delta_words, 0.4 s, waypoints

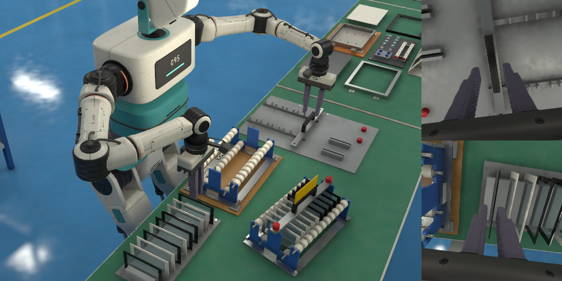R -17 1014 1107, 0 100 0, -51 0 -86, 15. L 410 1027 1589, 0 100 0, -86 0 51, 37. Base. Camera 1116, 2 60 80, 100 -3 0

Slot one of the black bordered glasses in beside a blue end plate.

R down 38 near 3 tipaway 0 L right 0 tipaway 0 B500500500
